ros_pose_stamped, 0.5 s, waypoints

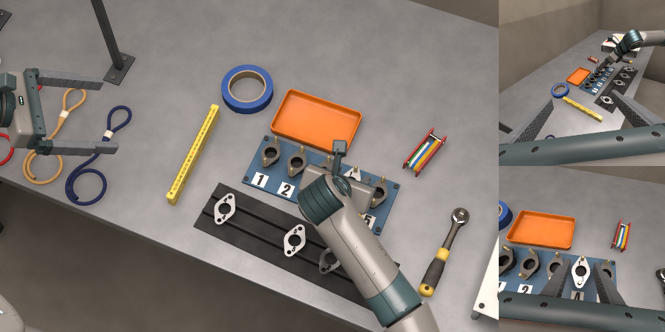R 664 -359 52, 61 -8 -79, -13 -99 0, 50. L 550 76 282, 45 -71 -54, -84 -55 2, 128. Camera -60 -455 1507, 42 18 -89, 30 -95 -5
right_pose: {position: {x: 0.6645, y: -0.3585, z: 0.0519}, orientation: {x: 0.944, y: -0.062, z: 0.324, w: 0.021}}
right_gripper: {position: 0.0498}
left_pose: {position: {x: 0.5502, y: 0.0758, z: 0.2818}, orientation: {x: 0.775, y: -0.415, z: 0.416, w: 0.234}}
left_gripper: {position: 0.1280}

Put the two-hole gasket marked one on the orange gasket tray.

right_pose: {position: {x: 0.6643, y: -0.3585, z: 0.0382}, orientation: {x: 0.943, y: -0.062, z: 0.325, w: 0.021}}
right_gripper: {position: 0.0098}
left_pose: {position: {x: 0.5501, y: 0.0760, z: 0.2819}, orientation: {x: 0.774, y: -0.415, z: 0.417, w: 0.234}}
